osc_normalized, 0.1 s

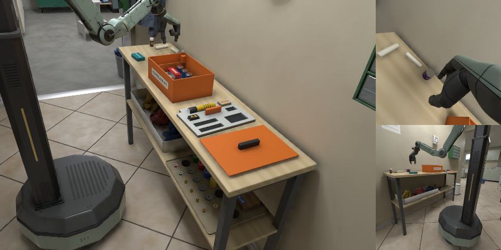R 699 227 939, 2 -7 -100, 99 15 1, 38, tips 19 17 149, 19 96 151, 8 52 90, -13 48 80. Base. Camera -28 -1326 1471, 41 72 -55, 89 -46 6

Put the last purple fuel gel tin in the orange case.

[0.122, 0.018, -0.040, 0.096, 0.001, 0.009, 0.32, 0.000, 0.000, 0.000, 0.000, 0.000, 0.000, 0.000, 0.000, 0.000, 0.000, 0.000, 0.000, 0.000, 0.000, 0.000]
